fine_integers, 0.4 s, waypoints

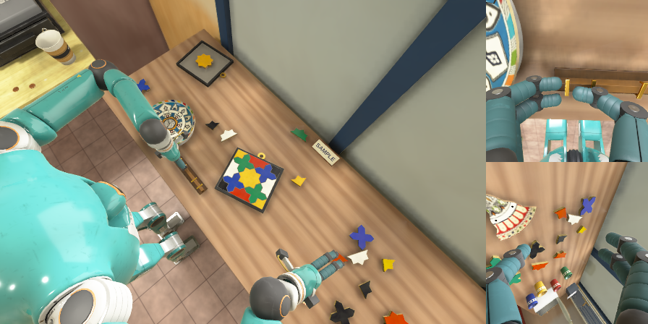R 477 -517 996, 54 -36 -76, 83 10 55, 96, tips 0 -59 145, 12 58 146, -12 51 146. L 372 55 848, 0 -1 -100, -1 -100 1, 12, tips 0 15 129, 12 -14 130, -12 -14 130. Base. Camera 389 -332 1636, 19 26 -94, 76 -65 -3
47742,-51658,99594,17394,17151,1878,9644,0,-5886,14531,1151,5840,14608,-1152,5095,14570,37198,5476,84779,31331,-123,-64,1235,0,1537,12914,1152,-1413,13037,-1152,-1402,13019,0,0,0

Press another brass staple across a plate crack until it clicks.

47720,-51708,99580,17398,17148,1879,9609,0,-5859,14535,1151,5811,14631,-1151,5067,14571,37197,5473,84179,31306,-97,-73,847,0,1192,12950,1151,-1106,13016,-1151,-1102,13019,4,0,-1
